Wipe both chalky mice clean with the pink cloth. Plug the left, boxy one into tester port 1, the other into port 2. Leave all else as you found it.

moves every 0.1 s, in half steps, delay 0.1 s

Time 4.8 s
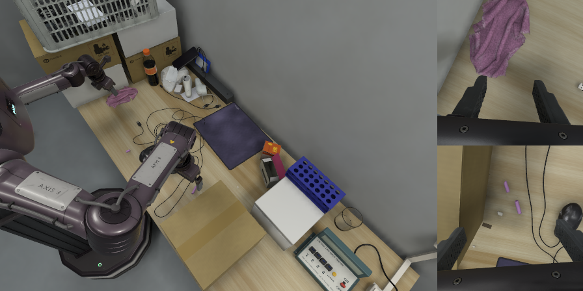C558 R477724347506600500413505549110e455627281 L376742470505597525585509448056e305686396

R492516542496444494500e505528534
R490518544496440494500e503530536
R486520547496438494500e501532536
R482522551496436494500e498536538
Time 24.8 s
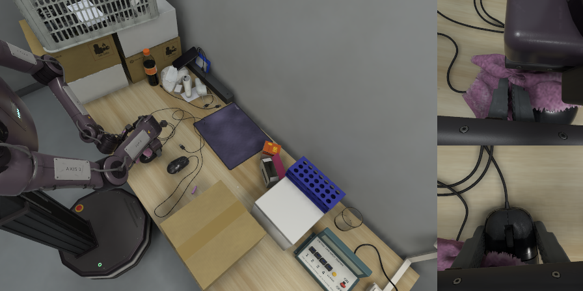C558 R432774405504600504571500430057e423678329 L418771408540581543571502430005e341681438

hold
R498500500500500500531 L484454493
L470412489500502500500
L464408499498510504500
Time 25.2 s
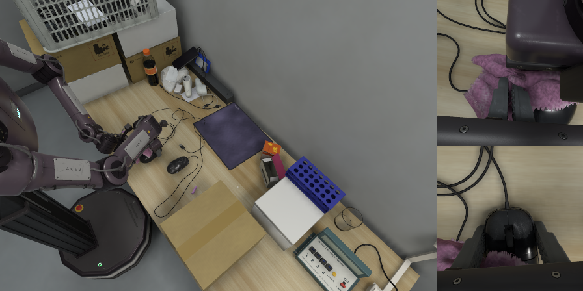C558 R432774405504600503571500430057e423678329 L416764407541581542571501429005e340678443

L466424511498520510500
L473448521497526514500e430478539
R500498498502500498500 L481472527497532514500e415490519
R498496496510500488500 L485484529495534514500e410500500
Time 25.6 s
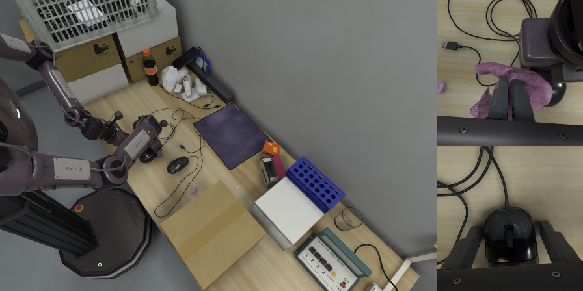C558 R432774405504600504571500430086e423678329 L410750410540585534558505419005e326673452

R496496494519500479500 L485486529495534516500
R494494490523500477500 L485486529497534516500
R492494490525500477500 L487490527497532514500
R492494492525500477500 L499498518496528512500
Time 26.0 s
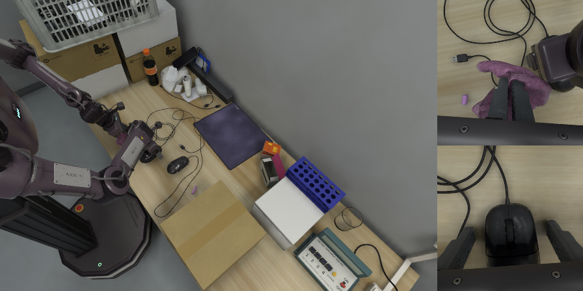C558 R431774404516598515571499430088e426679319 L407747416538590522538507408005e313673450

R492494494525498477500 L510504506498524512500
R494494494525500475500 L514506499498520512500
R494496492525500475500 L516506497498520510500e529518485
R494496492525500477500 L514506497498522510500
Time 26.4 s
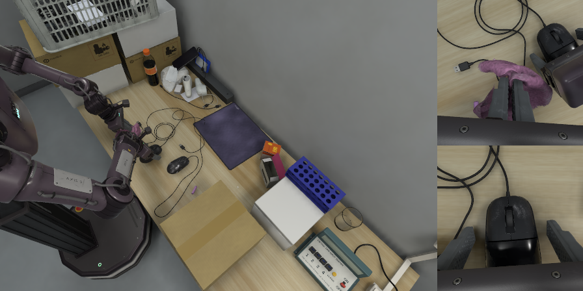C558 R429773403533589532571499430088e431677310 L408748418533593513519507402005e312677445

R494498492523500477500 L514506499498522510500
R492498494523500477500 L514508497498520510500
R492500494525500475500 L514506497498520510500
R494500492525500475500e475516531 L514506499498520508500
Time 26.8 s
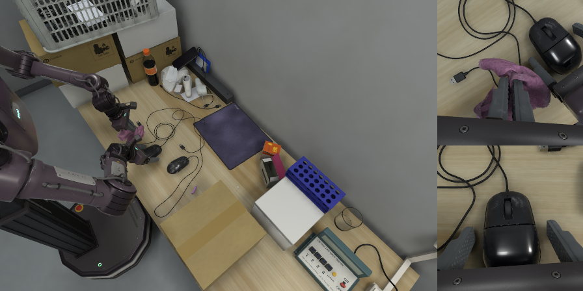C558 R428773401548573549571499430088e432676314 L412750418527596505501505400005e320681442

R494498494525500477500e459526522 L514506499498520510500
R492500492525500477500e445534516 L514506499498522510500
R490500490521500477500e439536512 L512504497498520508500
R492500492513500487500 L506502498498512506500
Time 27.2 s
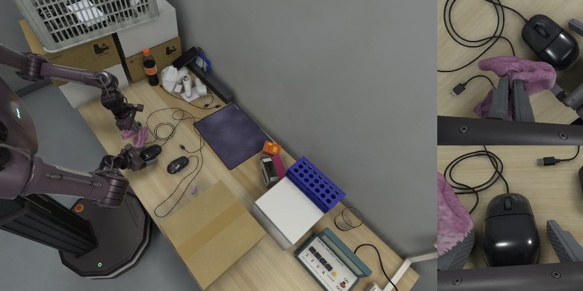C558 R427772400559555560571500430088e425680318 L415751418521598500487503401005e326681441

hold
hold
R498500498498500500460
R498500498498500500460
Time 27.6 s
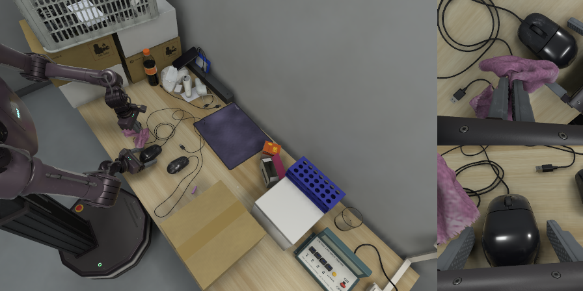C558 R426772399562547563571500430088e420683318 L416752418519598498481501402005e329681441

R498500498498500500460
hold
R498500498500500500500
R502500496500500500468
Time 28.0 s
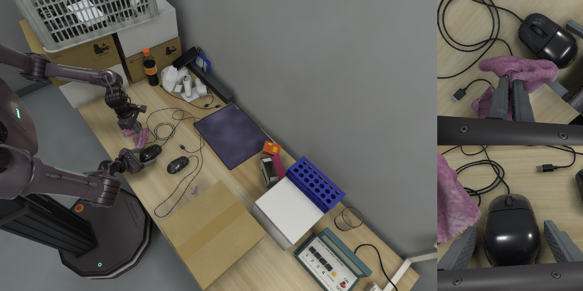C558 R426772400562548563571500430074e420683319 L416752418519598498481502402005e329681441

hold
hold
hold
hold
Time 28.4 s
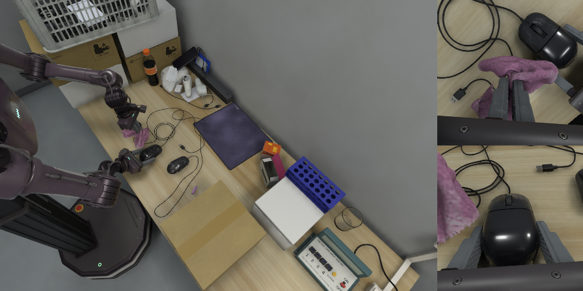C558 R426772399562548563571500430062e420683318 L416752418519598498481502402005e329681441

hold
hold
hold
L531510469
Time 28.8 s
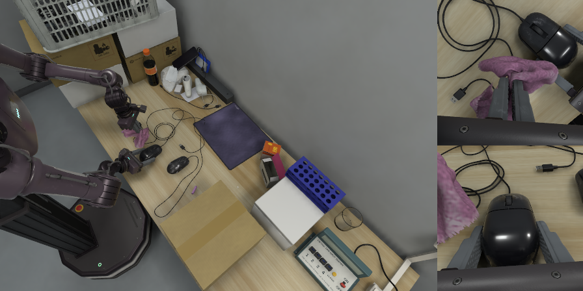C558 R426772399562548563571500430062e420683318 L416752418519598498481502402005e329681441

L561522440
L569530433
L560534444
L535544465
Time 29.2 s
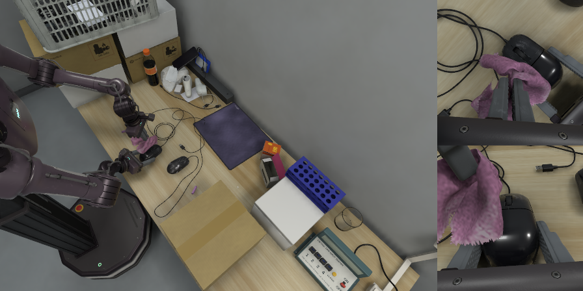C558 R426772399562548563571500430062e420683318 L426756409518598498481501402005e340683434

L509548484
L481532479490500508500
L463508468481500517500
L457504482490502512500
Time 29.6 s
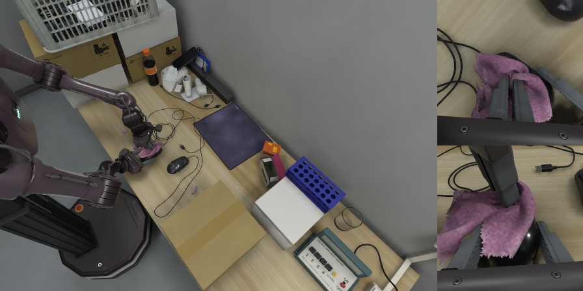C558 R426772399562548563571500430062e420683318 L430764402515599494482496402005e345684429

L460510508502502500500
L467514527500500502500
L479516531496500506500
L511512530504500498500
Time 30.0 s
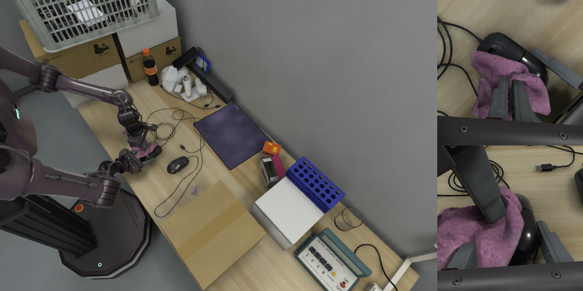C558 R426772399562548563571500430062e420683318 L424764403513599492481494402005e341684431

L541508528517500487500
L551504520515500487500
L546506512
L540504494
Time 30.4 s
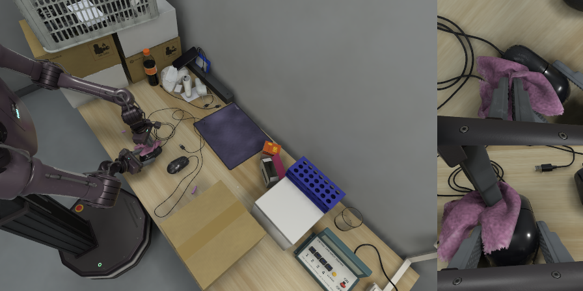C558 R426772399562548563571500430062e420683318 L430766409518598498481501402005e344683433

L531500473
L514494457
L494490444496500498500
L473490433484500507500e499512480
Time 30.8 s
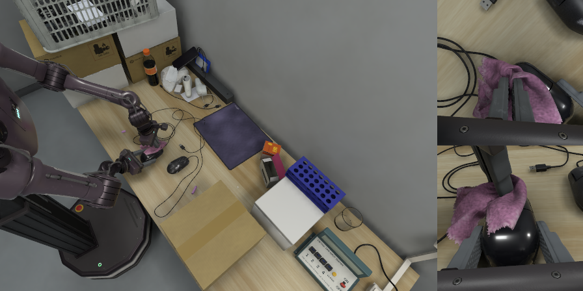C558 R428772398564547560569500427063e420683318 L436766406518598500481504402005e349683429

R488500511500494500500 L461494438477500517500e507510472
L478502455483500515500e513506471
L495508466e519500477
L513512483
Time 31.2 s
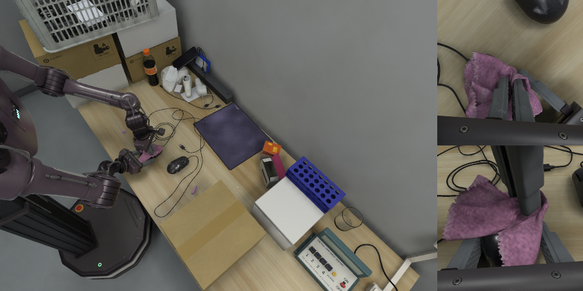C558 R426772399563547562570500429063e420683318 L431764395510599490482491402005e351684424

L522518491500500498500
L526528495508500488500
L526536503517500481500
L523530521515500485500
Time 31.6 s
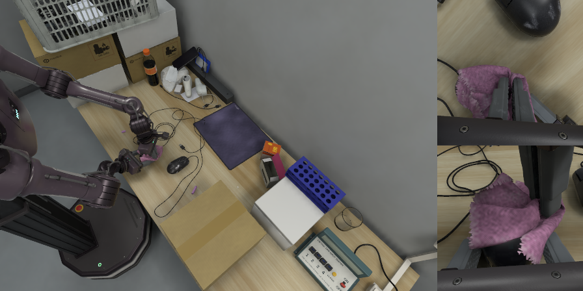C558 R426772399562547562571500429063e419683319 L437768392515599494482497402005e354683423

L524516541506500494500
L524508559
L515504569
L493500576
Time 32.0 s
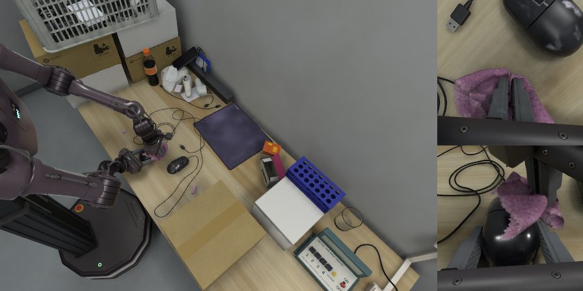C558 R426772399562547563571500430063e420683319 L443771401519598498481501402005e357681426

L471496573
L448500556
L428504535
L421504511
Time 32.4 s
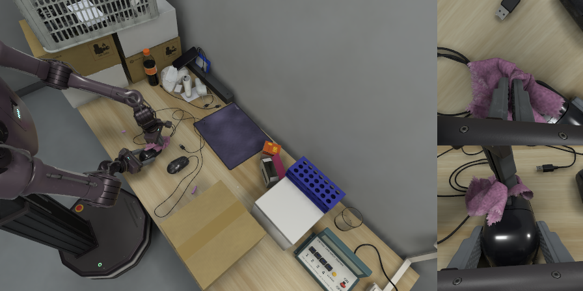C558 R426772400562548563571500430063e420683319 L438771414520598498482502402005e351681432

L422504489500502504500
L447494474490502512500
L463492470479500519500
L483494483485500515500
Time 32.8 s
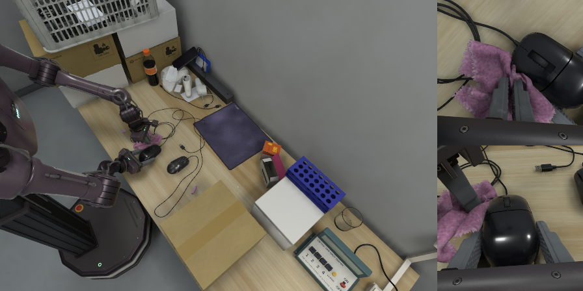C558 R426772399562547562571500429062e420683318 L423770412514599493481496402005e340683434

hold
hold
L498498498
L498492498
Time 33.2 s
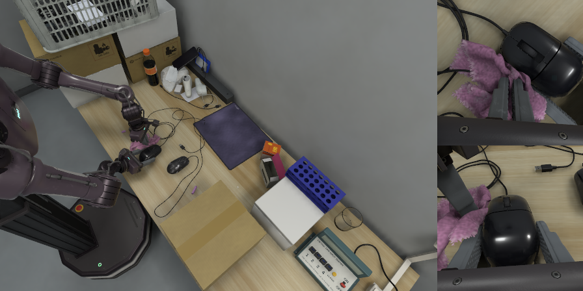C558 R426772399562547562571500429062e420683318 L422770411509599489481491402005e341683434

L500468506
R500502498500500500526 L502442512e505492514
L501432516e509490516
L501434516
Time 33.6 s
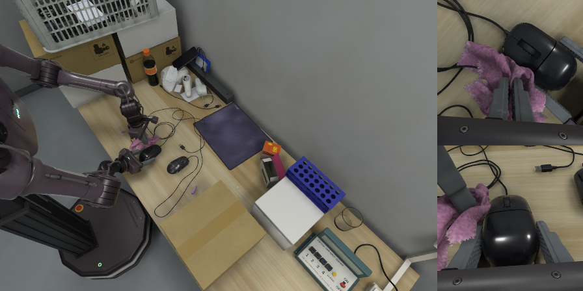C558 R426772399562547562571500429062e420683318 L422763412510599489481491402005e341683435

L502458508
R492500502
R478490491498498500500e495504486
R463480474e491508468
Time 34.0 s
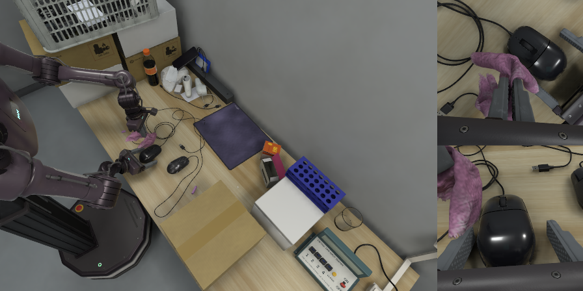C558 R426772398562547562571500429088e419684317 L422755414509599489481491402005e342681437

R462474462e492510462
R466474463e491510466 L496498498
R481484477
R494494494
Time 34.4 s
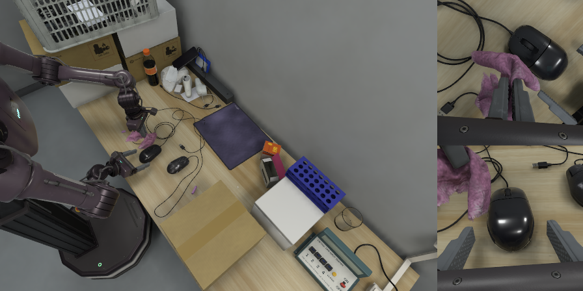C558 R419767391562548562571499430088e418685310 L422754415510599489481491402005e342681437

hold
hold
hold
hold
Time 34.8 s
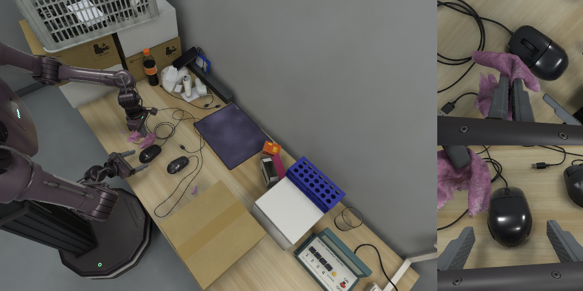C558 R419767391562548562571499430088e418685310 L422755415509599489481491402005e342681437

hold
R496498500
L498500498
hold
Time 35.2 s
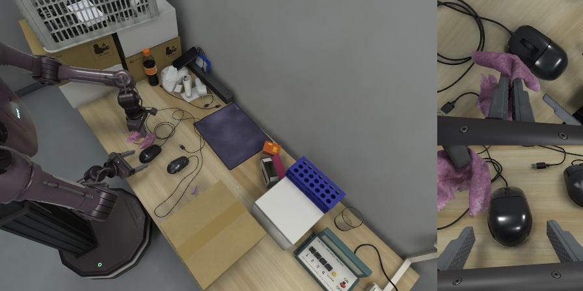C558 R418767391562548562571499430088e418685310 L422755415509599489481491402005e342681437

hold
hold
hold
hold
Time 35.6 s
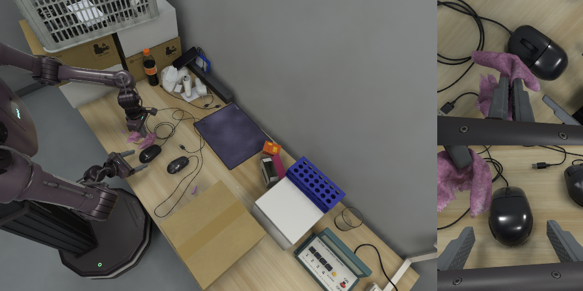C558 R418767391562548562571499430088e418685310 L422755415509599489481491402005e342681437

hold
hold
L500480502506506494500
L504464504512512489500
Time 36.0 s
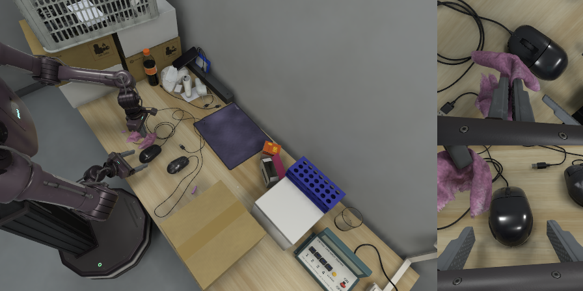C558 R418767391562548562571499430088e418685310 L422754415510599490481492402005e341681437

L504458506515514487500
L504460506513514487500
L502476504508510490500
R500500500 L500492500
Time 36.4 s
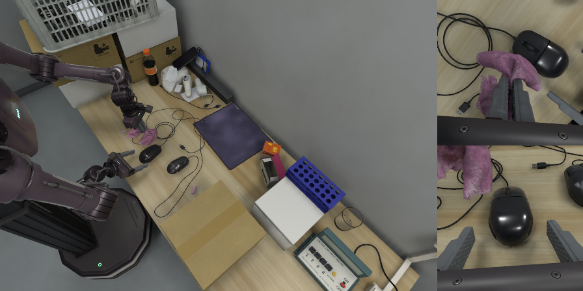C558 R418767391562548562571499430088e418685310 L423746416519598498471503404005e338680441

L500498498500500500500
hold
hold
hold
